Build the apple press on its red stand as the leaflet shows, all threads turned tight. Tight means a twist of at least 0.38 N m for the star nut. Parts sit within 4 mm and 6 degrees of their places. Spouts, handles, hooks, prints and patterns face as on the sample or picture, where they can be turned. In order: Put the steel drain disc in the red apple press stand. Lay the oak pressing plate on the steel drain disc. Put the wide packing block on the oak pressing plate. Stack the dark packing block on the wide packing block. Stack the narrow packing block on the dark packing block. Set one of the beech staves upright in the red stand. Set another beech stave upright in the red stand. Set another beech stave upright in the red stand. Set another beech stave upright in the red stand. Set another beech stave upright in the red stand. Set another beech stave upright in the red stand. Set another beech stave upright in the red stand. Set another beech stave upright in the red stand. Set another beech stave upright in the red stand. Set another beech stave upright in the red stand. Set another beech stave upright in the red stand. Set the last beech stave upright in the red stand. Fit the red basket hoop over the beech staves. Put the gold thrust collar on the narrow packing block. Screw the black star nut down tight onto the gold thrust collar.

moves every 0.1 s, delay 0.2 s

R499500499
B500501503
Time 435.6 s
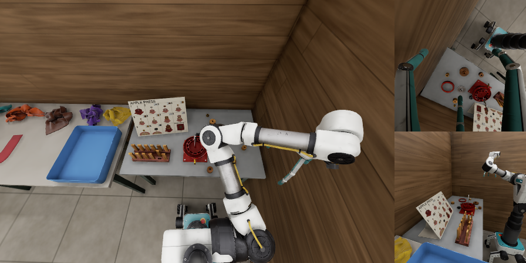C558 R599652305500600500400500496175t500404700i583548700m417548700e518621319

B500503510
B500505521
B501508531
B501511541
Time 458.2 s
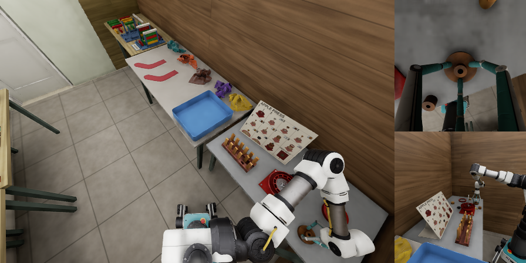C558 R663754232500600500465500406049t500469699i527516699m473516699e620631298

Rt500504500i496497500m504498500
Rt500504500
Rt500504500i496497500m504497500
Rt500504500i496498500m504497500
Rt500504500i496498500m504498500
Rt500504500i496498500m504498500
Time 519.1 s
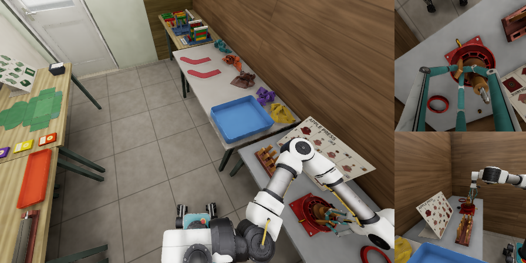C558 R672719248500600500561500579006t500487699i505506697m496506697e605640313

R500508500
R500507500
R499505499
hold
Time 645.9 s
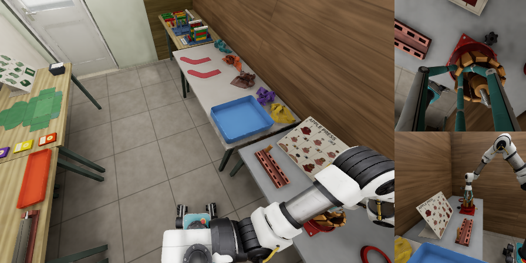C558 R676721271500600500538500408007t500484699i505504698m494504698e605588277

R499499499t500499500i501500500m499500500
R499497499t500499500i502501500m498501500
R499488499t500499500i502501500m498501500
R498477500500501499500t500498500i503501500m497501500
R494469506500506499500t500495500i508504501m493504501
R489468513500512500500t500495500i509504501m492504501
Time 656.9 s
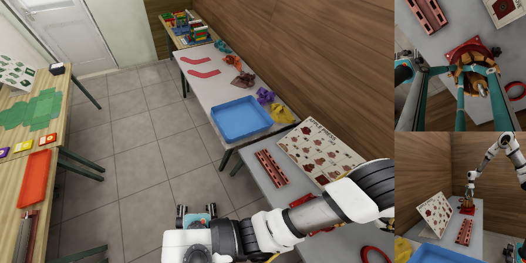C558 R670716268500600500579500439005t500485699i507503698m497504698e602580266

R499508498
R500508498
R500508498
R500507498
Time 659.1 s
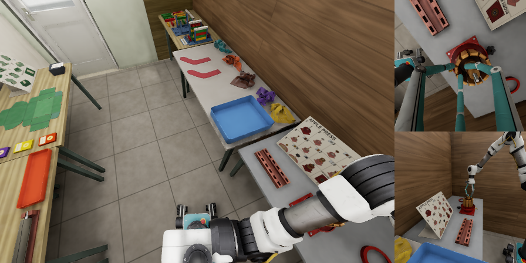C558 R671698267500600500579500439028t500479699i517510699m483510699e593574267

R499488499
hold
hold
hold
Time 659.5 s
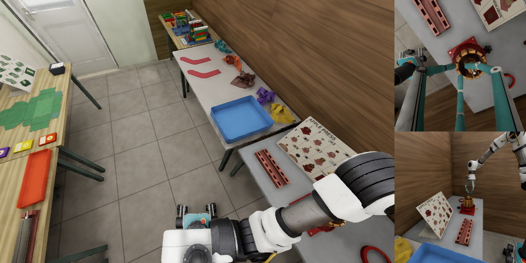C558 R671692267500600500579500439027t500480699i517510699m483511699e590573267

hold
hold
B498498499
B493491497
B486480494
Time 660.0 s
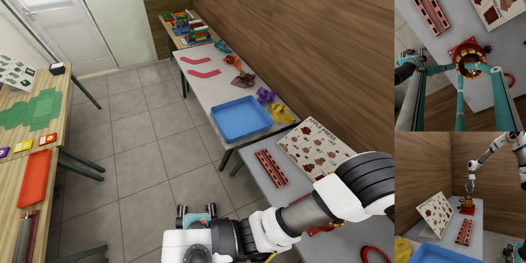C558 R671692267500600500579500439027t500480699i517510699m483511699e590573267

B479470490
B472461487
B467454485
B463450483
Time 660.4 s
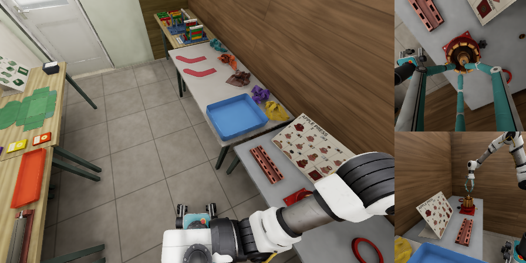C558 R674691267500600500579500439027t500480699i517510699m483511699e595574266

B461449482
B461449482
B462450482
B465453483
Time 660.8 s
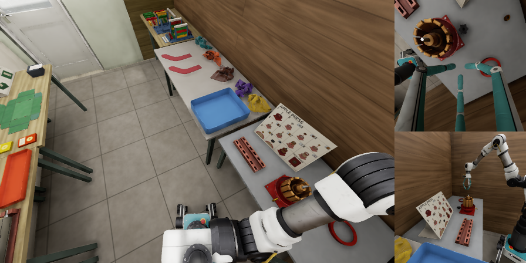C558 R672693267500600500579501439027t500480699i517510699m483511699e592574267

B469459486
B475466488
B481475491
B489485495
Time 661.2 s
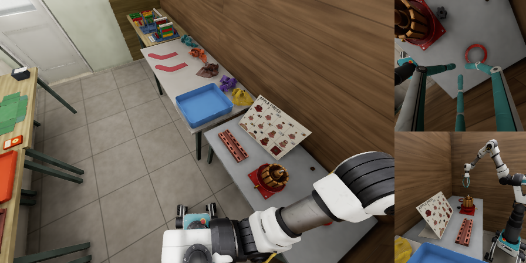C558 R669693268500600501579501439027t500480699i517510699m483511699e587573267

hold
hold
hold
R499500498
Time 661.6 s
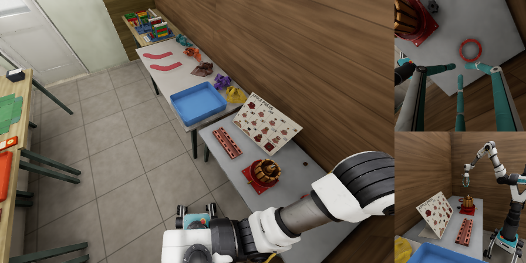C558 R668692268500600500579500439027t500480699i517510699m483511699e585572267

hold
hold
hold
hold
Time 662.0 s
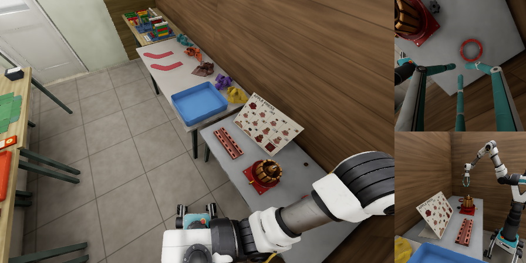C558 R671691267500600500579500439027t500480699i517510699m483511699e590573267

hold
hold
R502510499t500496500i504502500m496502500
R507523500t500490500i509505500m491505500
R513539500t500485500i513508500m487507500
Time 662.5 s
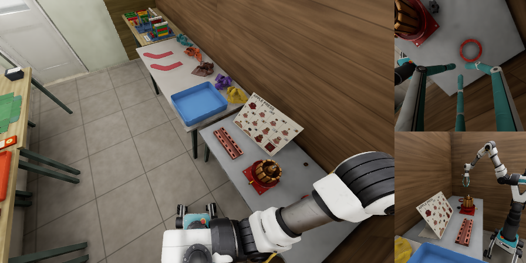C558 R671692267500600500579500439027t500480699i517510699m483511699e590573267

R518550501500499500500t500483500i515509500m485508500
R520557501t500483500i516509500m484509500
R521561501t500483500i516509500m484509500
R521562501t500483500i516509500m484509500
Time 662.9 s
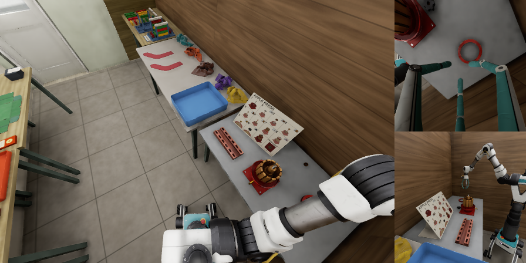C558 R676705268499600500580500440062t500462699i532519700m468519699e602580266

R520562501t500483500i515509500m484509500e544540500
R519561501500499499500t500483500i515509500m484509500
R517558501t500483500i515509500m485509500
R512549500t500483500i516509500m485509500
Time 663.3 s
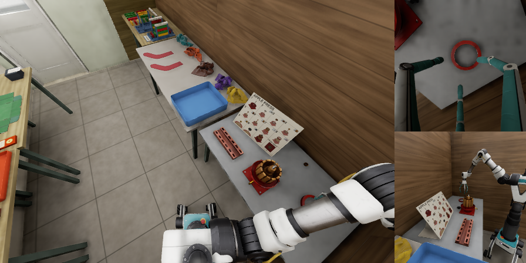C558 R682723268499600500580501440102t500442699i550529700m450529700e613588266

R507537499t500483500i516509500m485509500
R503525500t500487500i512507500m488507500
R500516499
hold
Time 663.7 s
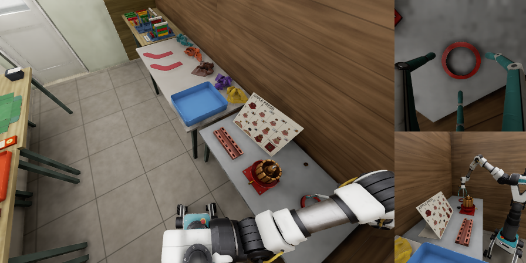C558 R687741269499600500580500441153t500417700i572542700m428542700e624601265

hold
hold
hold
R499510500
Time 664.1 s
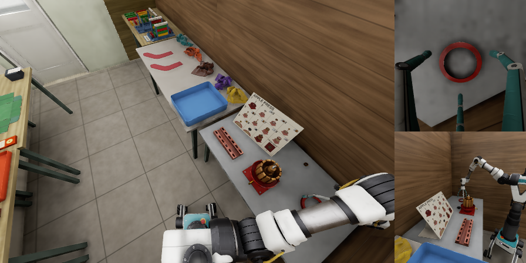C558 R687744269500600500580500441163t500412699i576544700m424544700e625602264

R499520501
R499529500
R499531500
R499527499
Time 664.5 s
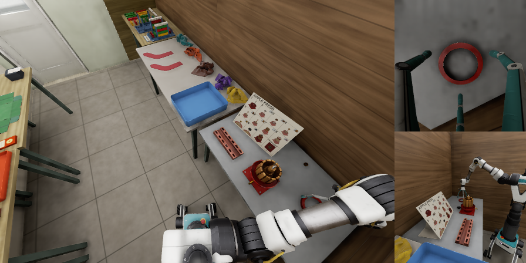C558 R687749269500600500580500441163t500412699i576544700m424544700e627606264

R499520499
R499511499
hold
hold
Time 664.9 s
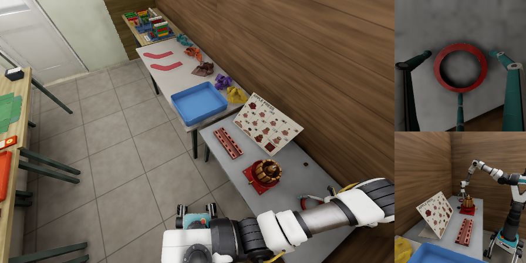C558 R687757269500600500580500441163t500412699i576544700m424544700e631611263

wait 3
R500500499
hold
R500500500
hold
hold
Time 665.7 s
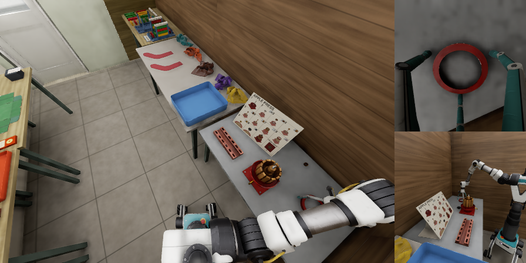C558 R687757269500600500580500441163t500412699i576544700m424544700e631611263

R499500499
hold
Rt500503500i498499500m502499500
Rt500505500i497498500m504498500
Rt500505500i497498500m504498500
Rt500505500i497498500m503498500
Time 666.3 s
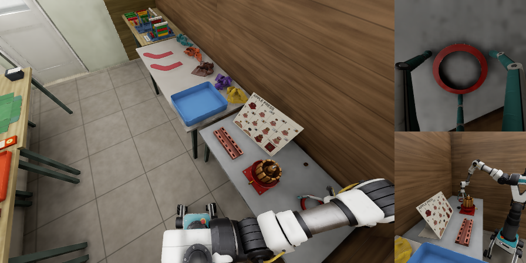C558 R687757269500600500580500441160t500414700i575544700m425544700e631611263

Rt500505500i497498500m503498500
Rt500505500i497498500m503498500
Rt500505500i497498500m503498500
Rt500505500i497498500m503498500
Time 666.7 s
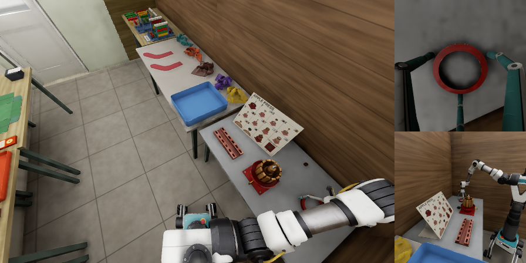C558 R687757269500600500580500441148t500421700i571541700m430541700e631611263

Rt500505500i497498500m503498500
Rt500505500i497499500m503498500
Rt500501500i497498500m504498500
Rt500499500i497498500m499500500
Ri497498500
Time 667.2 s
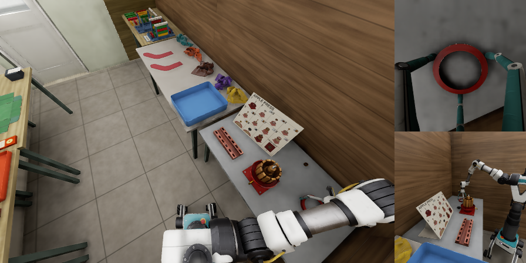C558 R687757269500600500580500441138t500428699i567538700m433539700e631611263

Rt500501500i500501500m501499500
Rt500509501i491495501m512494501
Rt500517501i482490502m521488502
R499499499t500521500i475485501m526484501
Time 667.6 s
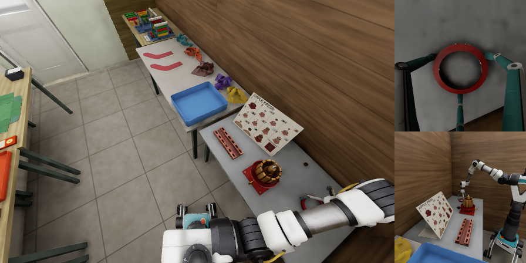C558 R687757269500600500580500441134t500429700i564537700m435538700e631611263

R499493499i475486501
R499485499m525484501
R499475499t500518501i475485501e491488507
R499469499
R499471499
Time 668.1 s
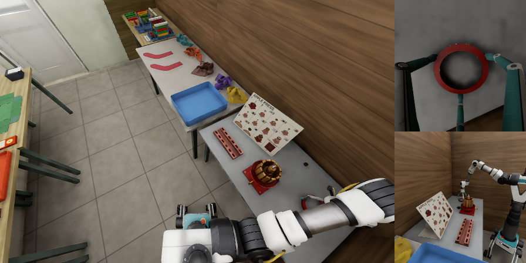C558 R687754269500600500580500441132t500431699i563537700m436538700e629608263

R498477499
hold
R499494499
hold
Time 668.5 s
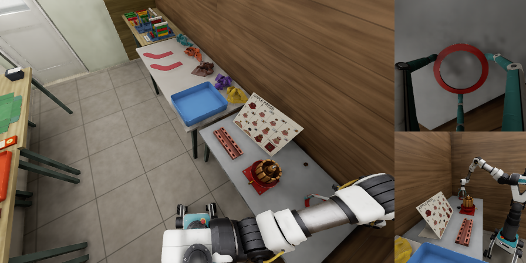C558 R687746270500600500580500441132t500430699i563537700m436538700e625603265

hold
hold
R491491504
R482483510500501500500
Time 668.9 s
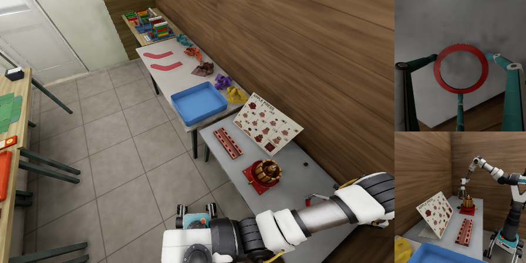C558 R687745270500600500580500441132t500430699i563537700m436538700e625603265

R470471519
R462463524500502500500
R457457527
R454456528500502500500e455467520
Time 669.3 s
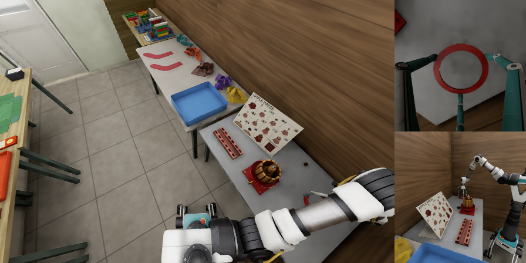C558 R679737275500600500580500440132t500430699i563537700m436538700e617595268

R453455529e451469521
R454456529e449472520
R454456530500502500500e448474518
R454456529e447477516
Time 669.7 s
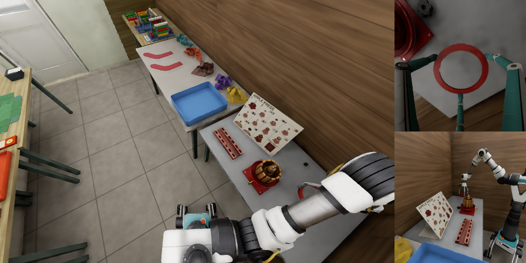C558 R665722284501600500579499438132t500430699i563537700m436538700e600582273

R454456529500502501500e445480515
R453457530e444483514
R453458530501502501500e443486512
R451460531e443488510
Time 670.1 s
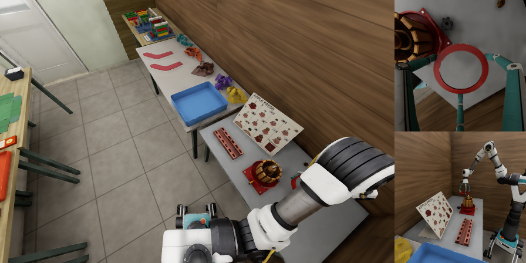C558 R650707294501600500577499437132t500430699i563537700m436538700e581574278

R450464531500502500500t500519501i475486501m525483501e445492509
R449471532e443499515
R451485530500502501500e448507521
R455501528e459511522
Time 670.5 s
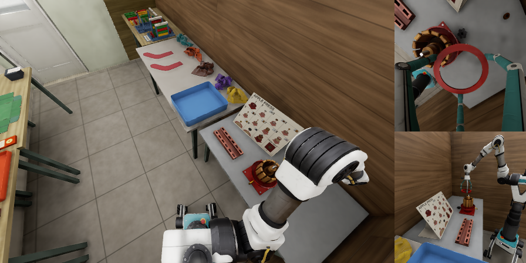C558 R634695305501600500576499435132t500431699i563537700m436538700e560570281

R459521526e475511520
R464535522e490511518
R473540516500501500500e501510516
R482537510e509508513
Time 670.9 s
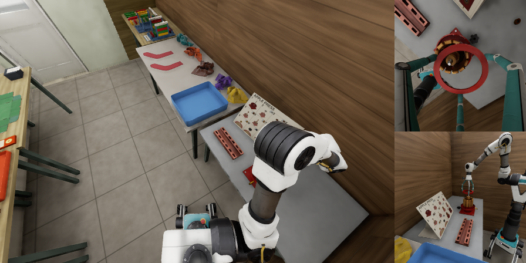C558 R620699314500600500575500434132t500431699i563537700m435538700e548574287

R491527504e512506509
R496518500501500500500e511504505
R498509499
hold
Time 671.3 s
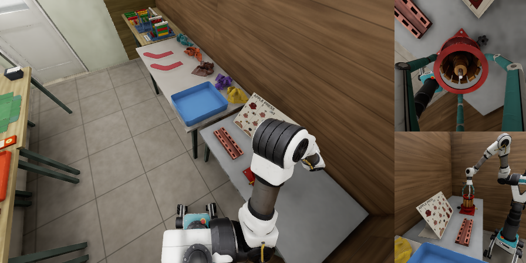C558 R616709317500600499575499433132t500431699i563537700m435538700e550576290

hold
R499500499
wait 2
R499501499
R500503500
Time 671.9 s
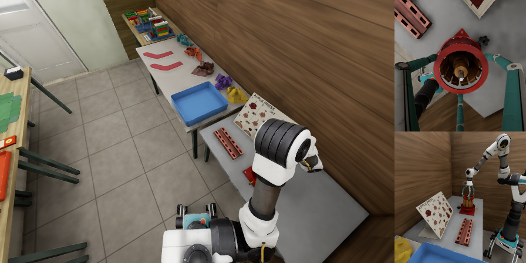C558 R615710317500600500575500434132t500431699i563537700m435538700e551576290

R500505500
R500506500
R499507499
R498507498
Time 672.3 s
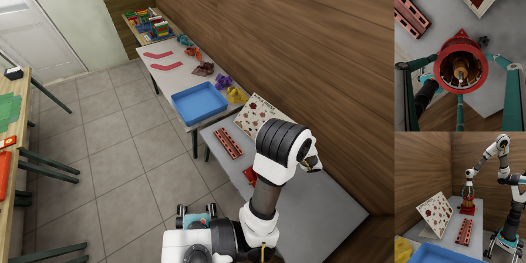C558 R616711317500600500575500434132t500431699i563537700m435538700e552576291

R498507498
R499507499
R499508499
R499508499
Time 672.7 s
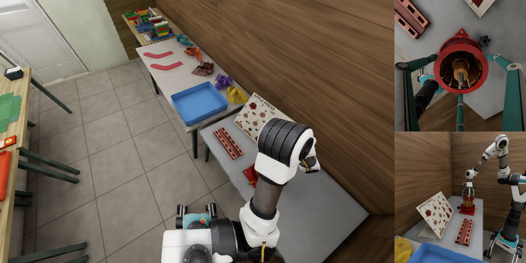C558 R615714317500600500575500434132t500431699i563537700m435538700e553577291

R499506499
hold
R499501499i476485501m526484501
hold
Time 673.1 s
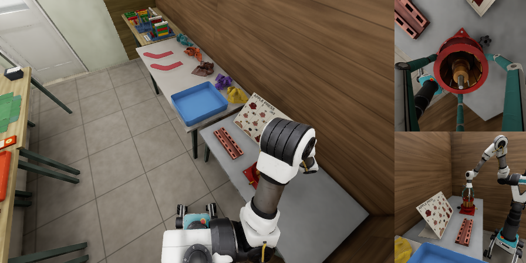C558 R615716317500600500575500434132t500431699i563537700m435538700e555577292

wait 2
Rt500514501i482489501m519488501
R499500499t500505501i494496501m506496501
R499499499t500499500i501500500m499500500
R499497499t500499500i501501500m499501500
R499488499t500498500i501501500m499501500
R499478499t500498500i502501500m498501500
R499469499t500493500i505503500m495502500
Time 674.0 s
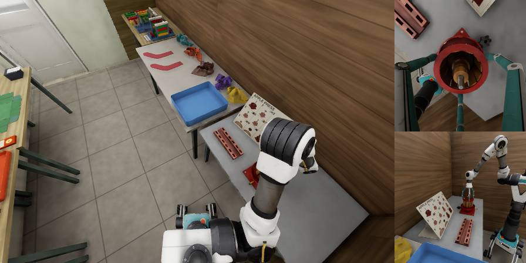C558 R615716317500600500575500434136t500429699i565538700m434539699e555577292

R498467499t500491500i506503500m494503500
R499475499m497501500
Ri501500499
Rm501499500
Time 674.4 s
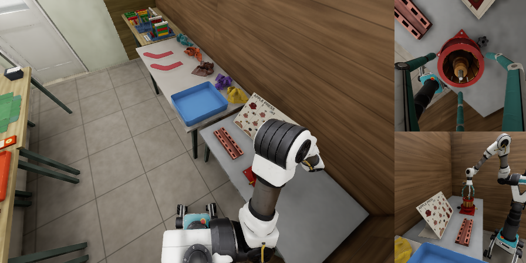C558 R616706317500600500575500434150t500420699i570541700m429542700e548575289

hold
R499500499
hold
R500495498500504500500t500506500i494496500m504497500
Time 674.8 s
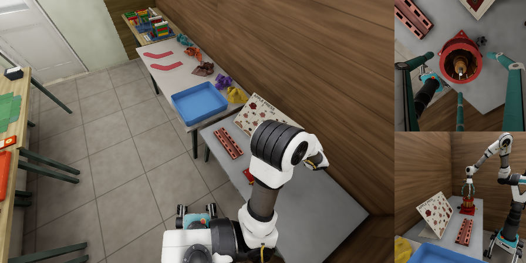C558 R616704317500600500575500434150t500419699i570541699m429541700e548575288

R502486499500510500500t500512500i490494500m509494500
R506479499500517500500t500513500i489493500m510494500
R512477499500521500500t500513500i489493500m510494500
R520483499500523500500t500513500i489493500m510494500
R529492501500524500500t500513500i489494500m510494500
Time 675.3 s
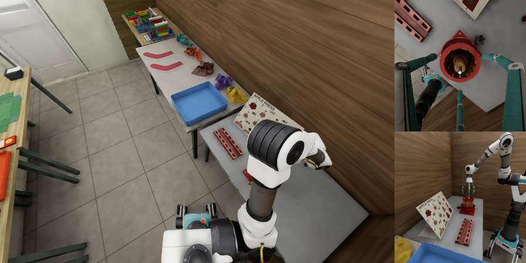C558 R617699317500600500566500425126t500431699i560534699m438535700e545576290

R536502503500524500500t500513500i489494500m511494500
R541510506500525500500t500512500i489494500m511494500
R544516508500525500500t500512500i489494500m511494500
R546520509500524499500t500512500i489494500m511494500
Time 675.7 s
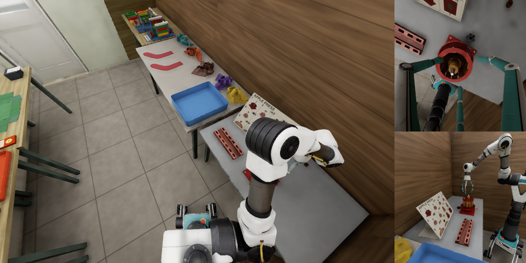C558 R625696318500600500546500411099t500446699i548527699m449529699e548578294

R547522510501524499500t500512500i490494500m511494500
R548524511501524499500t500512500i490494500m510494500
R548525511501524499500t500511500i490494500m510494500
R548526512500524499500t500505500i496498500m510494500
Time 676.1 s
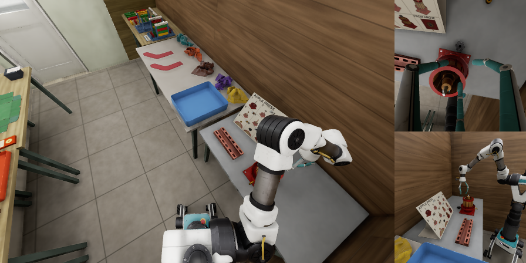C558 R643703322499600500515500401064t500463699i533519699m465520700e564589305

R548526512500524499500t500504500i496498500m505498500
R548526512500525499500i497499500m504498500
R549527512501525499500t500505499i494496499m505497499
R550527512501524499500t500500501i499499500m502499500
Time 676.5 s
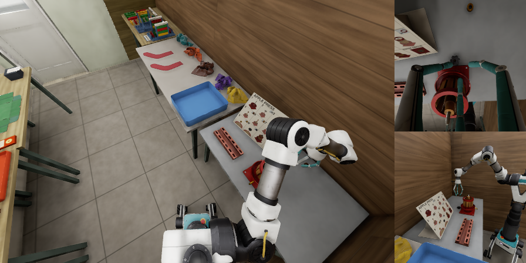C558 R659712326500600499487499401046t500472699i526515699m474515700e577602311

R550528512501524500500t500499500
R550529512501524500500
R549529512501524499500
R549530512501524499500
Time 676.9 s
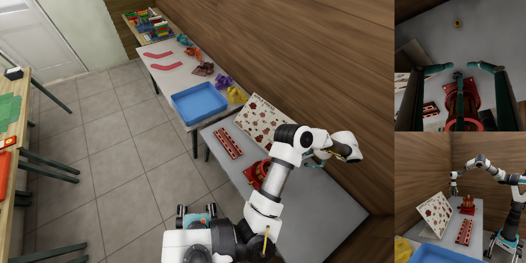C558 R676721331499600500460499409041t500473700i524513699m477513699e592618313

R549531512501523499500
R551534512501521499500
R546535511501516499500e558572466
R535533508501510499500e552567463
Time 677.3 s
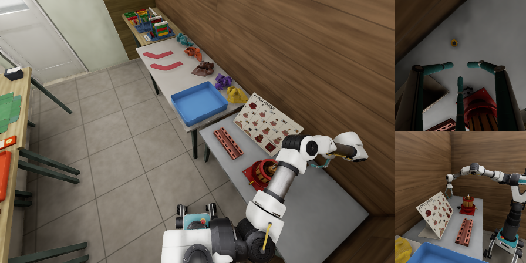C558 R693731335500600500436499423042t500473699i524514699m477514700e609636309

R520526504
R508519501501502499500
R500511500
hold
